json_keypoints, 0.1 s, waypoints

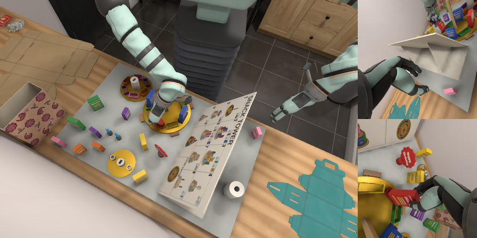R 507 -144 121, -30 -28 -91, 93 -30 -22, 13, tips 12 24 105, 21 49 106, 5 50 105. L 461 290 241, -1 0 -100, -71 71 0, 36, tips 13 -15 105, 21 -63 106, 5 -64 106. Base. Camera 831 -9 825, -43 -5 -90, -20 98 4
{"right": {"points": [543.9, -110.1, 230.1, 492.2, -138.6, 124.4, 522.5, -148.6, 117.3], "thumb": [12.4, 24.4, 104.6], "index": [21.3, 49.0, 106.2], "middle": [5.5, 50.4, 104.9]}, "left": {"points": [461.5, 290.2, 360.5, 441.0, 309.7, 240.6, 480.7, 270.1, 240.5], "thumb": [12.9, -14.8, 104.8], "index": [20.6, -63.5, 105.7], "middle": [4.8, -63.6, 105.5]}, "base": [0.0, 0.0, 0.000]}

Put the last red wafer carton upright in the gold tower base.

{"right": {"points": [547.0, -116.1, 218.3, 501.1, -146.6, 111.2, 519.8, -152.7, 106.9], "thumb": [15.6, 38.5, 100.6], "index": [18.9, 39.7, 102.8], "middle": [5.4, 45.2, 103.4]}, "left": {"points": [461.7, 289.1, 361.0, 441.1, 308.7, 241.1, 480.9, 269.0, 241.0], "thumb": [13.1, -15.2, 104.8], "index": [20.5, -63.0, 105.7], "middle": [4.8, -62.7, 105.5]}, "base": [0.0, -0.3, 0.000]}
